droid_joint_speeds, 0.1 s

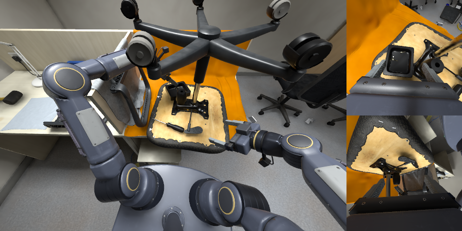R joints 1 -30 -6 140 32 46 98, 294 -149 225, 49 62 -62, -79 62 0, 110. L joints 14 36 30 75 -6 52 130, 612 104 216, 31 -56 -77, -85 -52 3, 100. Torso joints 395. Base. Head 9 54. Camera 44 11 649, 57 9 -81, 15 -99 0

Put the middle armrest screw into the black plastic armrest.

[0.00, 0.00, 0.00, 0.00, 0.00, 0.00, 0.00, 0.00, -0.03, 0.13, 0.03, -0.16, -0.07, 0.02, -0.10, 0.09, -0.001, 0.000, 0.000, 0.00, 0.00, 0.00]
